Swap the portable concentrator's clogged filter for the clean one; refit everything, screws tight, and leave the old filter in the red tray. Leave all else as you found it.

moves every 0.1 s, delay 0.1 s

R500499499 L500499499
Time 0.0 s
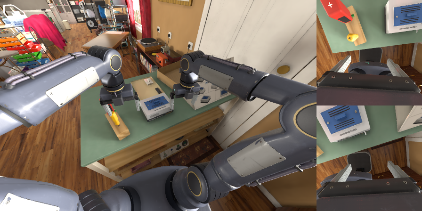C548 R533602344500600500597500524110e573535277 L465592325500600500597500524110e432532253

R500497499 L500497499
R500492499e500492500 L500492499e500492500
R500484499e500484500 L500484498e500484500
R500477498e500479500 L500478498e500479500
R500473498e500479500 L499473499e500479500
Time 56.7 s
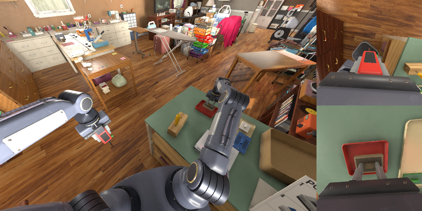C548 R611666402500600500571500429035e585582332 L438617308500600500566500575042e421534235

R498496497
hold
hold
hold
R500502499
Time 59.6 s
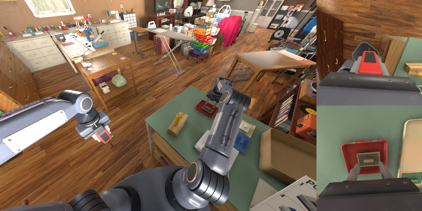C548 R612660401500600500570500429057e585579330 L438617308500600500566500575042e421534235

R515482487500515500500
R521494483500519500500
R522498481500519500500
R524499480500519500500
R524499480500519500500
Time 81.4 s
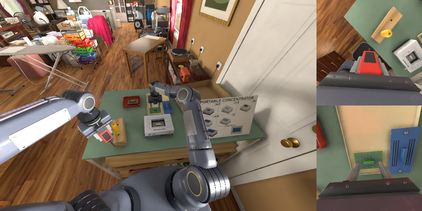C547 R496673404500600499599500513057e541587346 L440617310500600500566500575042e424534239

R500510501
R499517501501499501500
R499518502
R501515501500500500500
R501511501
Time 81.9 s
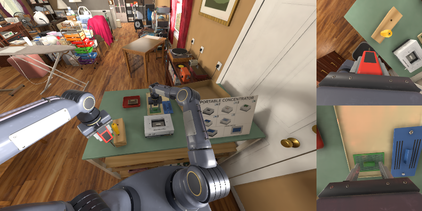C547 R496679403500600500599500513057e540590347 L440617310500600500566500575042e424534239

R501507501
R500504502
hold
hold
R501501501
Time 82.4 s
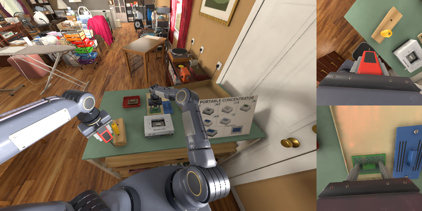C547 R496681403500600500599500513057e540591348 L440617310500600500566500575042e424534239

hold
R501501501500500500467
hold
hold
hold
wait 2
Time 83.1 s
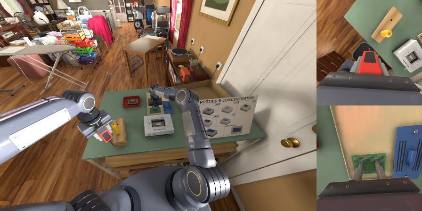C547 R496681403500600500599500513035e540591348 L440617310500600500566500575042e424534239

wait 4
R500502502
hold
R500502501
hold
hold
R500496501
R500489501
R501479501
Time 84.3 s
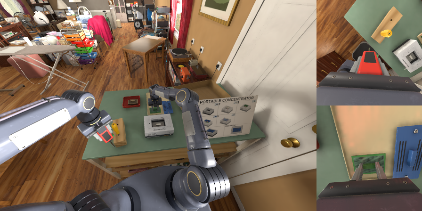C547 R496680403500600500599500513035e540590347 L440617310500600500566500575042e424534239

R501470500
R501460495
R503456487
R506463474e517462482
R507475462
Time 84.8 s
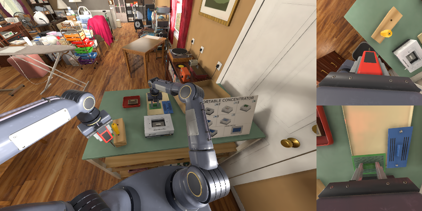C547 R496661399500600501599500513035e545575341 L440617310500600500566500575042e424534239

R508488453
R509497450
R509502450
R509503451
R508504456
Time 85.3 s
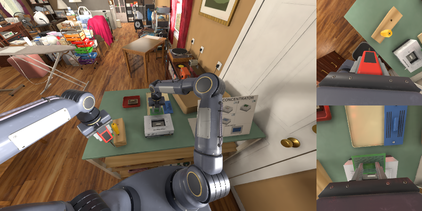C547 R500655373500600501599500513035e554558329 L440617310500600500566500575042e424534239

R507503464
R504502477e505491490
R503502486
R502506494
R501509499
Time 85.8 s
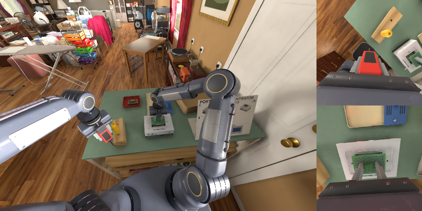C547 R503656358500600500599500513035e557553325 L440617310500600500566500575042e424534239

R500509502
R501506502
hold
R501502501
hold
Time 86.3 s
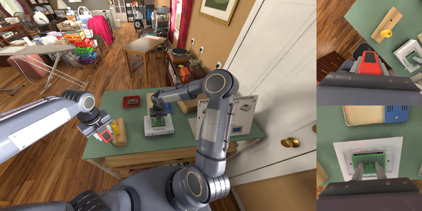C547 R503659358500600500599500513035e557554326 L440617310500600500566500575042e424534239

hold
R502503503503500498500
R503505504507500496500
R502505502507500496500
R501504501504500497500
R501505501502500498500
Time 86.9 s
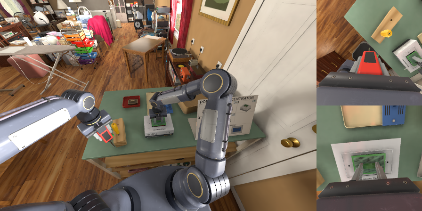C547 R503660359505600508599494513035e553553325 L440617310500600500566500575042e424534239

R500505501
R499504499
R498502498
R499503499497500502500
R500504500494500504500
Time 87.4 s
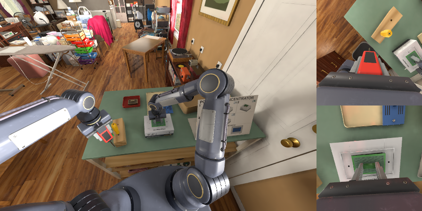C547 R503662358506599509599493513035e552553325 L440617310500600500566500575042e424534239

R500506500493500505500
R500506500494500504500
R501506501496500502500
R501506501
hold
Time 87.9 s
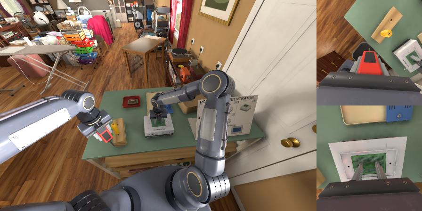C547 R503664358500600500599500513035e555556328 L440617310500600500566500575042e424534239

hold
R501502501
hold
hold
R501504501
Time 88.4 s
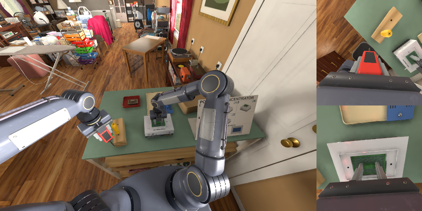C547 R503665358500600500599500513035e555557328 L440617310500600500566500575042e424534239

R501507501
R501508501
R501506501
R500504501
hold
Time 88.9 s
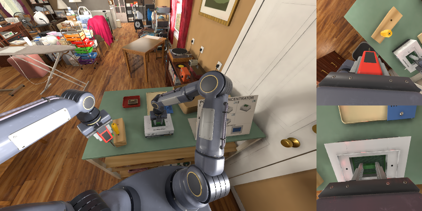C547 R503667359500600500599500513035e554558329 L440617310500600500566500575042e424534239

hold
R501501501
hold
hold
hold
R501501501500500500522
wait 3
R500501502
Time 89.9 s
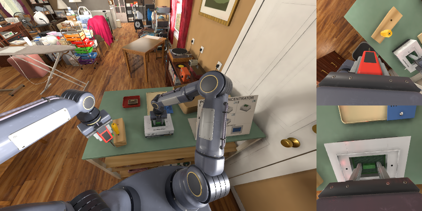C547 R503667358500600500599500513057e554557329 L440617310500600500566500575042e424534239

hold
hold
hold
R501489502
R502477504499499500500
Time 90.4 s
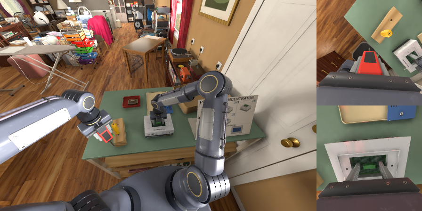C547 R503665358500600500599500513057e555557328 L440617310500600500566500575042e424534239

R505475510499494500500
R507483516500488500500
R508492521500483500500
R508498522500481500500
R509501523500481500500
